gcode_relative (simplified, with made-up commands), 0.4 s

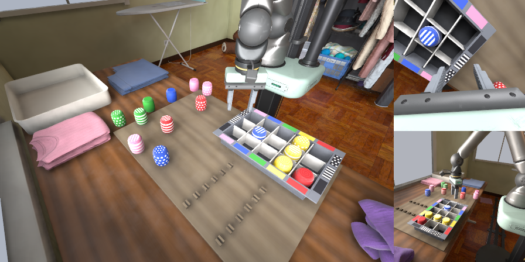R 441 137 117, 0 0 -100, 70 -71 0, 55. Camera 862 387 450, -49 -53 -69, -73 69 -1

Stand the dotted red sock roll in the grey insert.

G91 G1 X-1.2 Y-107.4 Z-0.1
